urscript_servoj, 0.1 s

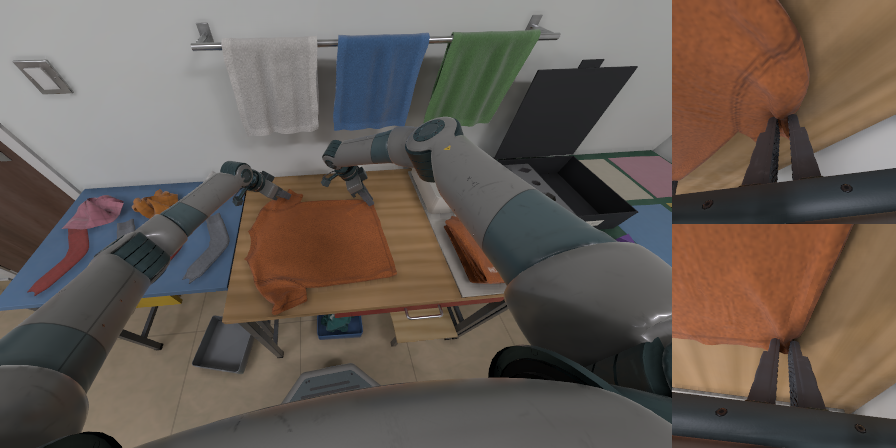R joints 82 9 -123 50 84 -81 -40, 736 -247 18, -2 -51 -86, 100 -5 0, 12. L joints 56 19 -61 61 64 -51 -17, 820 74 19, 40 -44 -81, 74 68 0, 13. Torso joints 752. Base. Camera 129 -12 690, 60 -10 -79, -17 -99 0
servoj([1.4289, 0.1536, -2.1445, 0.8786, 1.4648, -1.4113, -0.6970]) # right
rq_move(230) # right
servoj([0.9739, 0.3331, -1.0706, 1.0576, 1.1245, -0.8985, -0.2956]) # left
rq_move(230) # left
set_torso([0.752])
set_base([0.000, 0.000, 0.0000])

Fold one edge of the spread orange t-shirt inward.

servoj([1.4316, 0.1685, -2.1438, 0.9118, 1.4618, -1.4045, -0.6783]) # right
rq_move(242) # right
servoj([0.9676, 0.3295, -1.0736, 1.0578, 1.1216, -0.9002, -0.2891]) # left
rq_move(241) # left
set_base([0.000, 0.000, -0.0001])
